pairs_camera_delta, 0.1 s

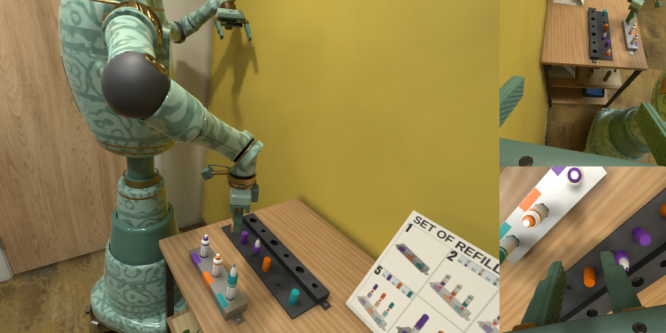R -34 146 736, -10 88 47, -5 -47 88, 36. L -57 -526 1136, 25 92 -29, -91 12 -40, 110. Base. Camera 636, 12 -88 -46

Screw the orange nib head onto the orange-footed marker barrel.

R: position x=-3 y=-5 z=+48 rotation rx=+2.4 ry=-18.6 rz=-10.1 | L: position x=+0 y=+0 z=+0 | base forward=+0 left=+0 turn_left=+0.0
